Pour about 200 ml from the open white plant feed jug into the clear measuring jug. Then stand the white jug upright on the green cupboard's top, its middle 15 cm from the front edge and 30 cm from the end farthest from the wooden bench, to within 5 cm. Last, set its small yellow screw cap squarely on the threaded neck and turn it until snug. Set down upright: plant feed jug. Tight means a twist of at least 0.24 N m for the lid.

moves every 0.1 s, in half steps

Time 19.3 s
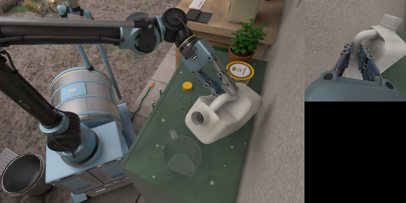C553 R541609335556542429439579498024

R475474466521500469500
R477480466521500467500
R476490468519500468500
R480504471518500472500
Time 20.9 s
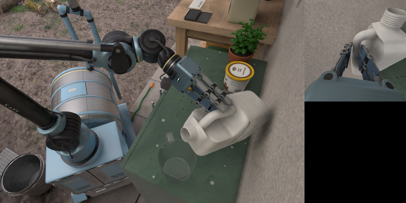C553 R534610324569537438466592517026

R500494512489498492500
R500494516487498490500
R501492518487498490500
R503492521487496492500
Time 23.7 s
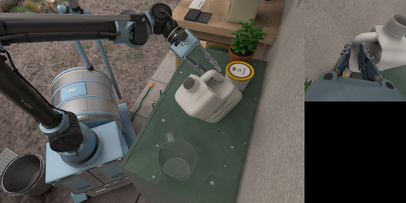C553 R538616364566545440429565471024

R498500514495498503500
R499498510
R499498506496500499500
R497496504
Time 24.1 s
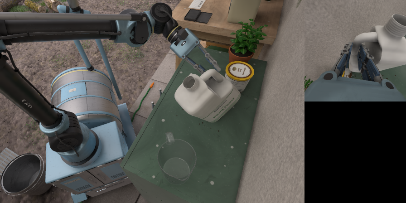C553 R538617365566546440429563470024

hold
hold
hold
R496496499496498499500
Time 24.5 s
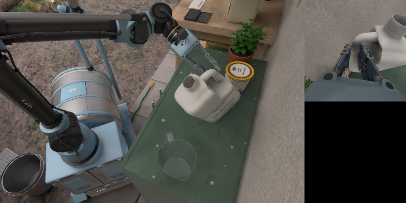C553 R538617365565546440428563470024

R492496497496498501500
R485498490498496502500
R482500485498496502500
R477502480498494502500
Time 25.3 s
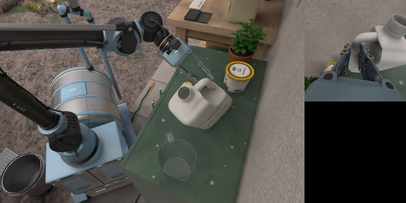C553 R531620358568548445429560464024

R484506487497496506500
R496504497493496507500
R507506507491498509500
R520506517490498513500
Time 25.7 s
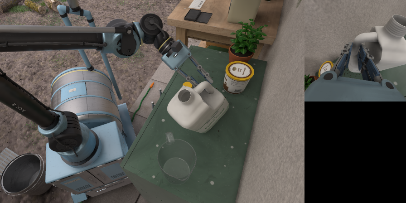C553 R531622357566551445426554460024

R525506524488500512500
R530506527487500516500
R534508529485500518500
R538510530485500520500
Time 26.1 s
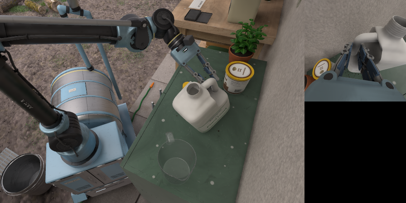C553 R537624362560554441420541456024

R538514532485500518500
R538516532485500518500
R538518530485498518500
R538520528485498518500
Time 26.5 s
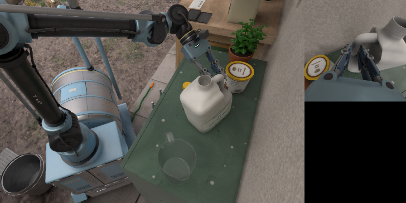C553 R545628367552555435415524453024

R534522527487498516500
R530522527487500516500
R527520522490500515500
R524520518490500511500
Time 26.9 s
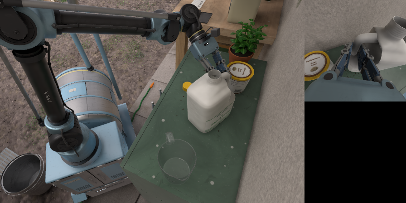C553 R551632372545555430413509452024

R518520515495498507500
R512516512497500506500
R507512507499500504514
hold
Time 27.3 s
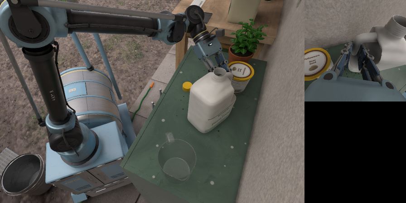C553 R554635373542555428413503451029

hold
R500498502502500498500
R500498502
hold
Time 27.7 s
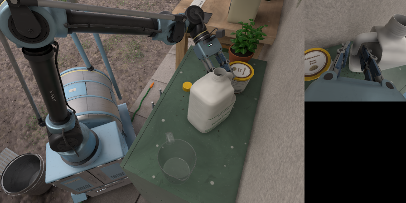C553 R554635373543555429413504451038

hold
R500500502496502499500
R502500500490504497500
R504500501481508493500
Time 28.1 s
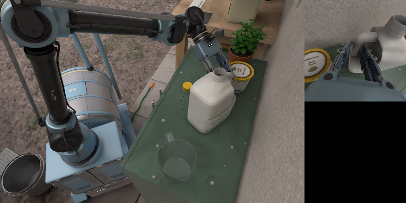C553 R554635373542552426412503452038

R505500497475510490500
R507502495469512489500
R507502491467514489500
R507504491469514489500
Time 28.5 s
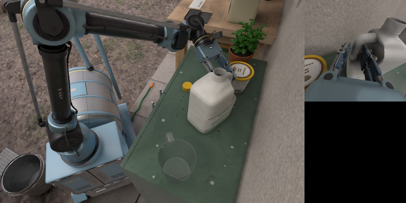C553 R556636371539532414409501460038

R506504489473512490500
R506504489479508493500
R505502491486506496500
R503500492
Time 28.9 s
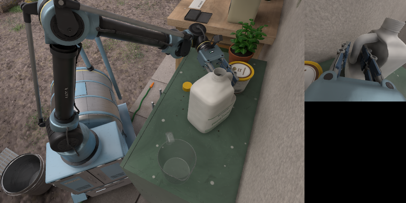C553 R557636369535519408407500464038

R501500496
hold
R502500502
R500500502500500500462
hold
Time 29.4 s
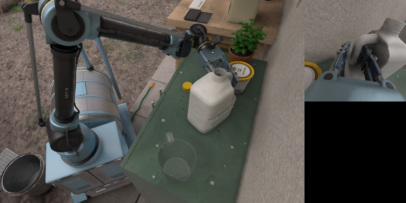C553 R557637368535519408406500465038

hold
hold
hold
hold
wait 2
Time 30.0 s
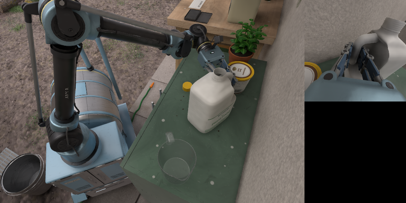C553 R557637368535519408406500465023

R500480502
R500458500500500498500
R493430493503498494500
R486420484505498491500
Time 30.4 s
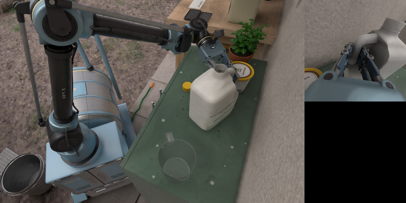C553 R557630368535521409407504465024

R478430472511498481500
R475452466516498476500
R469468461516496472500
R470474459516496472500
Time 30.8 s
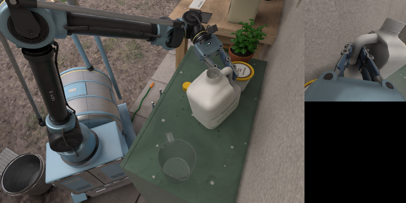C553 R552620360543526413411528464024

R470474459518498474500
R471474461520498475500
R469474461520498475500
R470474459518498472500
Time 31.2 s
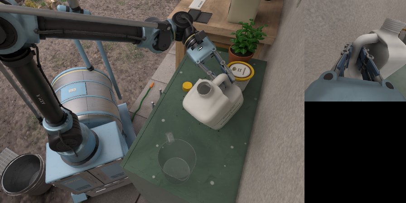C553 R546616351550529419420551469023

R469474461520498475500
R471472461520498473500
R471474461520498473500
R471474461520498473500
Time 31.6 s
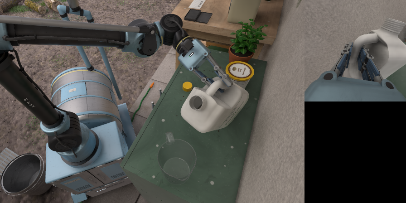C553 R541612343558530425433571477023

R469474461522498473500
R469474461522498473500
R469472461522498473500
R471474461522496473500
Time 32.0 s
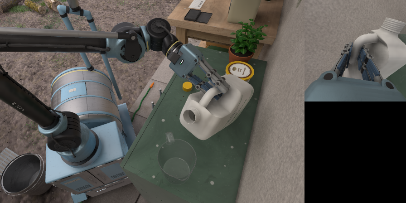C553 R535607335566531431449585489023

R469480461522498471500
R471488461522498471500
R474498468520498477500
R478506472517498480500
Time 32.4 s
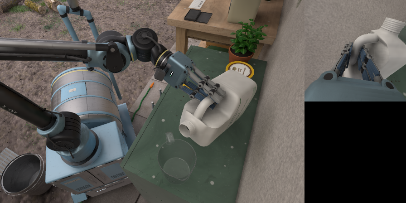C553 R530606327573528437465594501023

R485510482512500486500
R488508488510500489500
R492502497507500493500
R496498499
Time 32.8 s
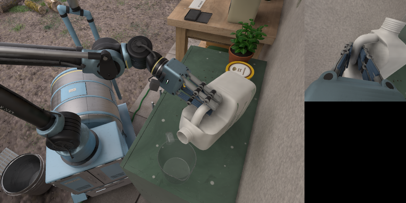C553 R528609324575527439471595506023

hold
hold
hold
hold
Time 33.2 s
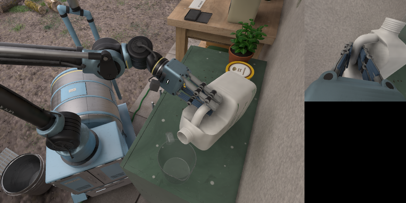C553 R528609324574527439470595506023

R497496504503500496500
hold
hold
R499494504
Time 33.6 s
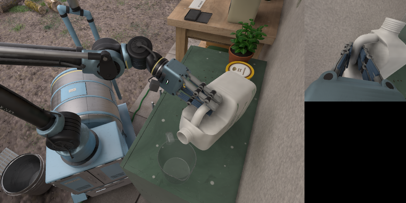C553 R528609324574527439471595507023

hold
hold
hold
R499496506
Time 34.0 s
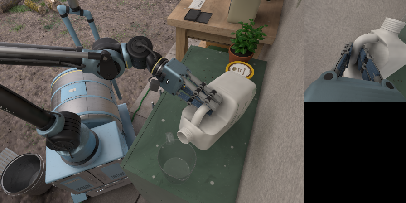C553 R528608324574527439471595507023

R499496506503500494500
hold
hold
R496496499505500495500
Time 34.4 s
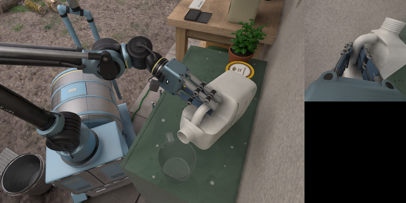C553 R528609325575527439472596507023

R492498497510500487500
R485500492517500480500
R481500489520500477500
R478498487522500477500
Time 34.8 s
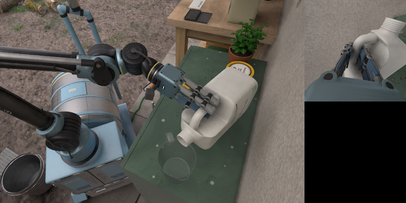C553 R526609322578523442484597518024

R480494487519500479500
R481492489517500480500
R483494489515502484500
R485494492512502486500
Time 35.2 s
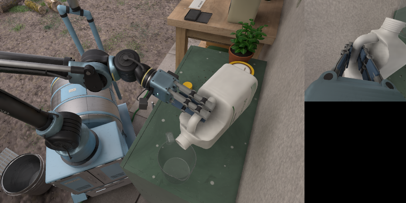C553 R523609319581520444495596528024

R489496494512500488500
R490496497510500489500
R490496497507500491500
R492494499505500493500
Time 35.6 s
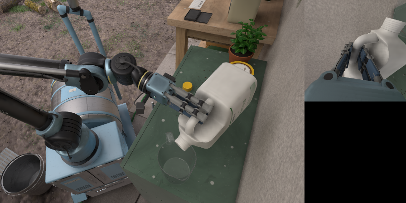C553 R521609318582518446501594533024

R492494499507500491500
R494494499507502491500
R492492499507500491500
R492492497505500493500
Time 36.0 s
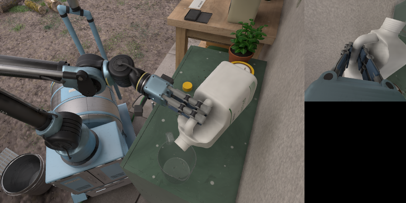C553 R520608317583517446505593537024

R492490497505500493500
R494490497505502493500
R494490499507500491500
R494492499507500491500
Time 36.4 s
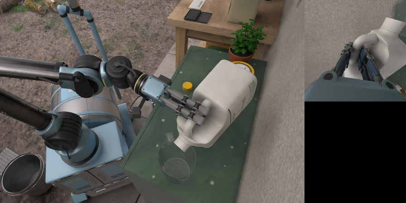C553 R519607315583515447509591540024

R494492499507500493500
hold
hold
R497496504
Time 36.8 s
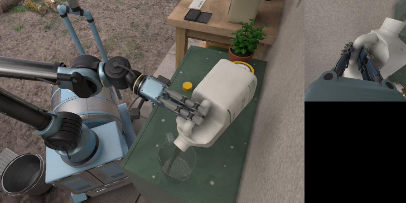C553 R518607315583516447509591541024

hold
R497496504503500496500
hold
hold
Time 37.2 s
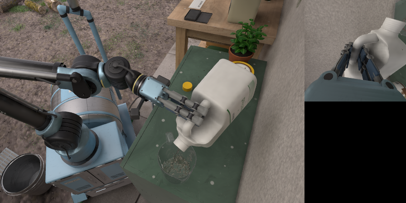C553 R518607315583516447510590542024

R499496504
hold
hold
R496494501503500494500
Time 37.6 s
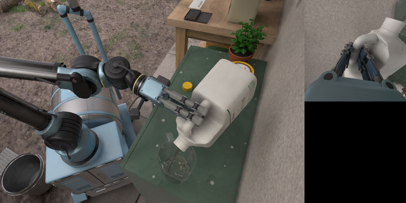C553 R518607315583515447510590542023

R494492499505500491500
R492492499507500491500
R492492499507500493500
hold
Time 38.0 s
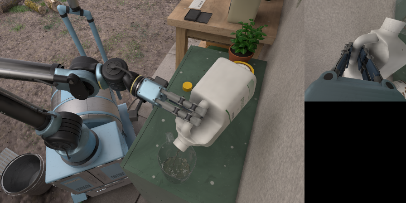C553 R517606314584514448513588545023

hold
hold
hold
hold
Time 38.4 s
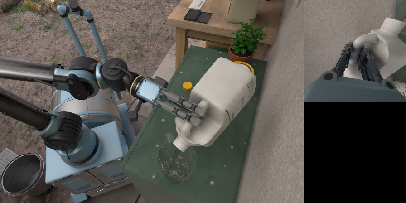C553 R517606314584514448513588545023

hold
hold
hold
hold
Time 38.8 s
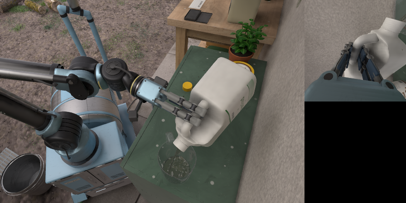C553 R517606314584514448513588545023

hold
hold
hold
hold
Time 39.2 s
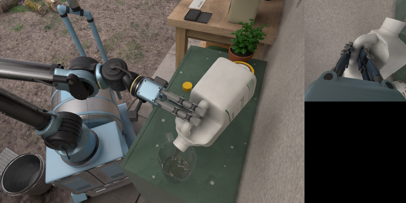C553 R517606314584514448513588545023

hold
hold
hold
hold
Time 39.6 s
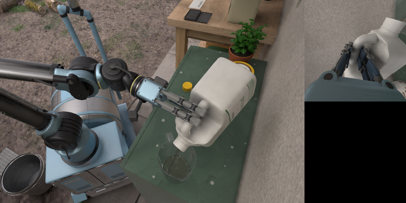C553 R517606314584514448513588545023

hold
hold
hold
hold
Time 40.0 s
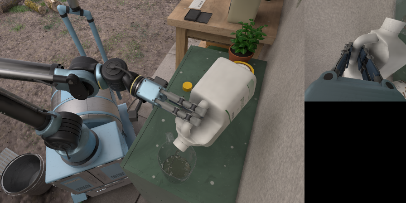C553 R517606314584514448514588545023

hold
hold
hold
hold
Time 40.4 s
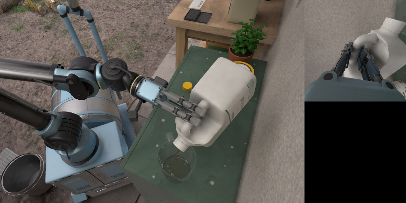C553 R517606314584514448514588545023

hold
hold
R510504514493500507500
R521510523484500516500
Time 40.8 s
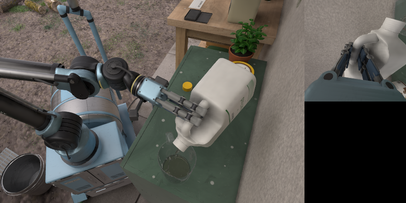C553 R518607315583515447510591541023

R528510528478500523500
R524506528481500521500
R517502519488498512500
hold
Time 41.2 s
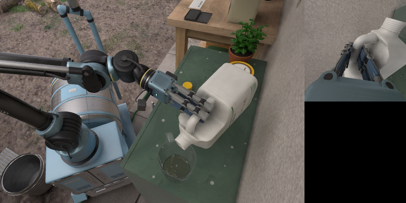C553 R522609319581520445497595530023

R499496504
hold
hold
hold
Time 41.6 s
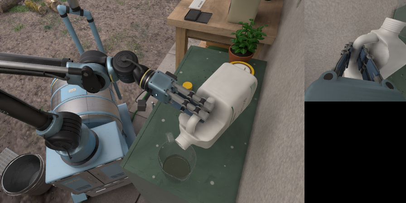C553 R522609319581520445497595530023

hold
hold
hold
hold
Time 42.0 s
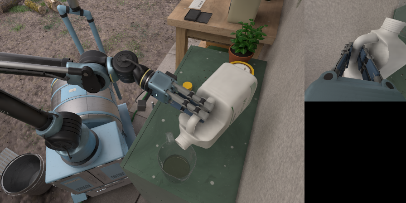C553 R522609319581520445497595530023

hold
hold
hold
hold
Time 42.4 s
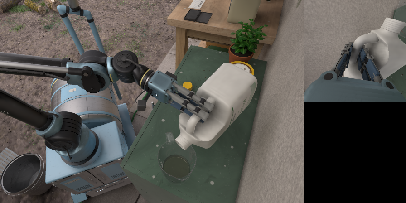C553 R522609319581520445497595530023

hold
hold
hold
R503498507495500503500
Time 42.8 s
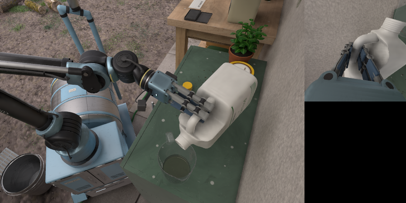C553 R522609319581520445497595530023

R508498511491500509500
R517498519484500516500
R521494525479500521500
R524488528476500527500
